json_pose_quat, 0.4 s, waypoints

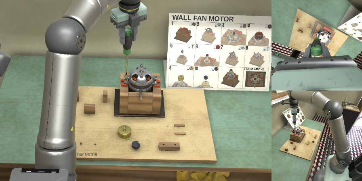R 566 -184 323, 6 0 -100, 50 -86 3, 32. Base. Camera -701 -164 1191, 76 -3 -65, -1 -100 4
{"arm": {"position": [0.566, -0.184, 0.323], "rotation": [0.006, 0.965, 0.261, 0.027], "gripper": 0.032}, "base": [0.000, 0.000, 0.000]}

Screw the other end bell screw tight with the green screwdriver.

{"arm": {"position": [0.565, -0.184, 0.320], "rotation": [-0.007, 0.983, -0.184, 0.024], "gripper": 0.022}}
